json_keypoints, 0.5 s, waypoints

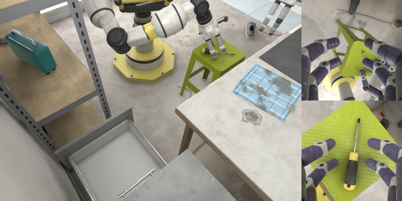R 506 430 170, 5 50 -86, 100 -9 1, 79, tips 30 -52 235, 29 52 235, -29 51 234, -29 -50 234. L 519 707 303, 18 -27 -94, 72 -61 32, 60, tips 30 43 235, 29 -43 235, -29 -43 235, -29 42 235. Camera 1534 -134 1076, -59 7 -80, 13 99 -1
{"right": {"points": [499.5, 369.4, 273.9, 456.7, 434.5, 170.1, 555.0, 425.4, 170.8], "thumb": [29.5, -52.3, 234.7], "index": [29.5, 52.1, 234.8], "middle": [-29.5, 51.2, 234.1], "ring": [-29.5, -50.4, 233.8]}, "left": {"points": [497.4, 740.0, 415.9, 548.2, 682.5, 315.3, 490.5, 731.4, 289.9], "thumb": [29.5, 42.8, 234.7], "index": [29.5, -42.6, 234.6], "middle": [-29.5, -42.6, 234.6], "ring": [-29.5, 42.5, 234.7]}}

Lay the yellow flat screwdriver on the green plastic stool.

{"right": {"points": [498.7, 369.1, 303.6, 456.3, 435.2, 200.1, 555.4, 424.7, 200.8], "thumb": [29.5, -52.6, 234.6], "index": [29.5, 52.8, 234.8], "middle": [-29.5, 52.9, 233.8], "ring": [-29.5, -51.7, 233.9]}, "left": {"points": [498.1, 740.2, 416.4, 548.3, 682.2, 315.8, 490.8, 731.8, 290.4], "thumb": [29.5, 43.2, 235.0], "index": [29.5, -43.0, 234.9], "middle": [-29.5, -43.0, 234.9], "ring": [-29.5, 42.4, 234.8]}}
